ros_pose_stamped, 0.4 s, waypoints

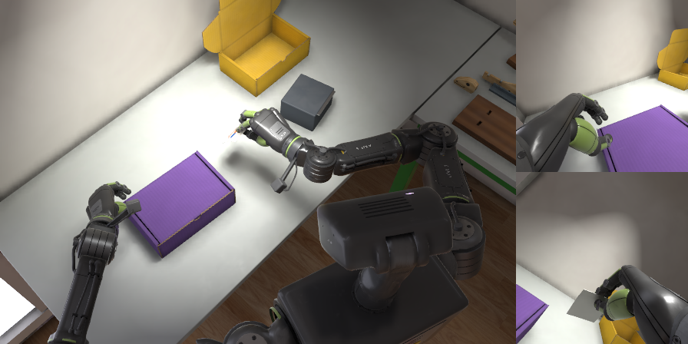R 542 -7 197, 70 28 -66, 61 24 75, 0, tips 15 40 124, 24 50 126, 6 53 124, -10 43 56, -22 42 51. L 508 309 148, 26 -50 -83, -96 -21 -17, 25, tips 15 -27 124, 23 -67 125, 6 -67 125, -10 -40 66, -21 -39 60. Base. Camera -150 301 1234, 47 -23 -85, -45 -89 0
right_pose: {position: {x: 0.5420, y: -0.0067, z: 0.1972}, orientation: {x: 0.513, y: 0.752, z: 0.343, w: 0.232}}
right_gripper: {position: 0.0000}
right_thumb: {thumb_x: 0.0147, thumb_y: 0.0397, thumb_z: 0.1239}
right_index: {index_x: 0.0243, index_y: 0.0503, index_z: 0.1257}
right_middle: {middle_x: 0.0058, middle_y: 0.0532, middle_z: 0.1242}
right_ring: {ring_x: -0.0100, ring_y: 0.0433, ring_z: 0.0557}
right_little: {little_x: -0.0217, little_y: 0.0418, little_z: 0.0511}
left_pose: {position: {x: 0.5075, y: 0.3087, z: 0.1482}, orientation: {x: 0.728, y: -0.620, z: 0.271, w: 0.111}}
left_gripper: {position: 0.0251}
left_thumb: {thumb_x: 0.0149, thumb_y: -0.0268, thumb_z: 0.1244}
left_index: {index_x: 0.0234, index_y: -0.0672, index_z: 0.1254}
left_middle: {middle_x: 0.0061, middle_y: -0.0666, middle_z: 0.1251}
left_ring: {ring_x: -0.0096, ring_y: -0.0403, ring_z: 0.0661}
left_little: {little_x: -0.0214, little_y: -0.0390, little_z: 0.0598}
base: {forward: 0.0000, left: 0.0000, turn_left: 0.000}

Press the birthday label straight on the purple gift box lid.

right_pose: {position: {x: 0.5237, y: 0.1374, z: 0.1962}, orientation: {x: 0.553, y: 0.726, z: 0.325, w: 0.247}}
right_thumb: {thumb_x: 0.0148, thumb_y: 0.0468, thumb_z: 0.1219}
right_index: {index_x: 0.0234, index_y: 0.0472, index_z: 0.1246}
right_middle: {middle_x: 0.0058, middle_y: 0.0492, middle_z: 0.1222}
right_ring: {ring_x: -0.0101, ring_y: 0.0437, ring_z: 0.0554}
right_little: {little_x: -0.0210, little_y: 0.0415, little_z: 0.0516}
left_pose: {position: {x: 0.5074, y: 0.3091, z: 0.1477}, orientation: {x: 0.728, y: -0.620, z: 0.271, w: 0.111}}
left_gripper: {position: 0.0249}
left_thumb: {thumb_x: 0.0154, thumb_y: -0.0264, thumb_z: 0.1239}
left_middle: {middle_x: 0.0061, middle_y: -0.0668, middle_z: 0.1252}
left_ring: {ring_x: -0.0097, ring_y: -0.0399, ring_z: 0.0654}
left_little: {little_x: -0.0204, little_y: -0.0390, little_z: 0.0597}
base: {forward: 0.0000, left: 0.0001, turn_left: 0.000}
